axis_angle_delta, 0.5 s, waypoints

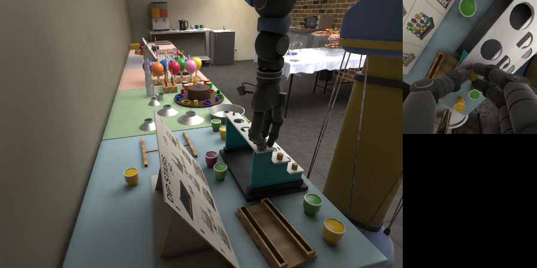R 675 -134 209, -4 1 -100, -99 -14 4, 5, tips 0 -13 176, 15 13 178, -15 14 178. Base. Camera 1178 184 543, -57 -67 -47, -75 66 -3

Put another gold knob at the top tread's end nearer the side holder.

position: -0.1 -0.1 -0.1; rotation: 0.06 -1.00 -0.08 0.5; gripper: 0.8; thumb: 0.0 -0.2 0.0; index: 0.0 0.3 0.0; middle: 0.0 0.3 0.0
base: 0.0 0.0 0.1
